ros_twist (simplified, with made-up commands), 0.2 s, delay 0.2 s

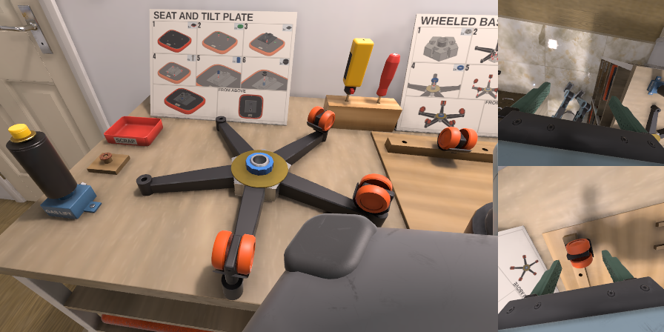R -124 -817 112, 5 -7 -100, -45 89 -8, 76. L 502 265 275, 0 -1 -100, 44 -90 1, 110. Base. Head -52 40. Camera 205 -66 365, 47 -60 -65, -79 -62 0

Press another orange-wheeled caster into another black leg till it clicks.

right_twist: {linear: {x: 0.002, y: -0.010, z: -0.097}, angular: {x: 0.00, y: 0.00, z: 0.00}}
right_gripper: {position: 0.076}
left_twist: {linear: {x: 0.000, y: 0.000, z: 0.000}, angular: {x: 0.00, y: 0.00, z: 0.00}}
left_gripper: {position: 0.110}
cmd_vel: {linear: {x: 0.000, y: 0.000}, angular: {z: 0.00}}
head: {pan: 0.00, tilt: 0.00}
